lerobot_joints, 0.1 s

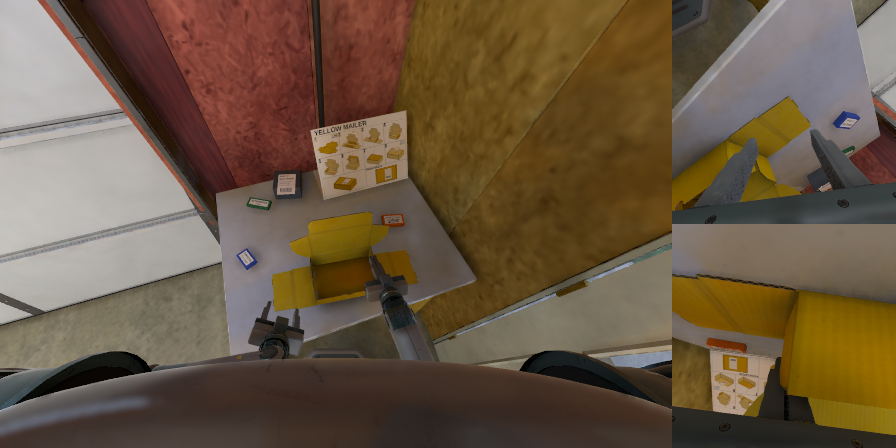R joints -19 2 -12 94 -12 -10 11, 502 -136 54, 89 17 -42, -19 98 0, 2. L joints 3 36 -80 124 -32 -90 65, 313 166 99, 65 12 -75, 19 93 30, 76. Torso joints 942. Base. Head 0 57. Camera 119 1 893, 54 0 -84, 0 -100 0
{"right_j1.pos": -18.7, "right_j2.pos": 2.3, "right_j3.pos": -12.1, "right_j4.pos": 93.9, "right_j5.pos": -11.9, "right_j6.pos": -10.3, "right_j7.pos": 10.8, "right_grip.pos": 1, "left_j1.pos": 2.8, "left_j2.pos": 36.3, "left_j3.pos": -80.0, "left_j4.pos": 124.2, "left_j5.pos": -32.4, "left_j6.pos": -90.2, "left_j7.pos": 64.6, "left_grip.pos": 59, "t1.pos": 941.6, "forward.pos": 0.0, "left.pos": 0.0, "turn_left.pos": 0.0, "pan.pos": -0.1, "tilt.pos": 57.3}

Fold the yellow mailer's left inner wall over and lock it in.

{"right_j1.pos": -18.5, "right_j2.pos": 1.8, "right_j3.pos": -11.5, "right_j4.pos": 92.0, "right_j5.pos": -12.4, "right_j6.pos": -7.9, "right_j7.pos": 10.7, "right_grip.pos": 0, "left_j1.pos": 1.0, "left_j2.pos": 35.9, "left_j3.pos": -79.4, "left_j4.pos": 122.9, "left_j5.pos": -35.7, "left_j6.pos": -90.8, "left_j7.pos": 68.1, "left_grip.pos": 59, "t1.pos": 940.9, "forward.pos": -0.1, "left.pos": 0.0, "turn_left.pos": 0.0, "pan.pos": -0.1, "tilt.pos": 57.2}
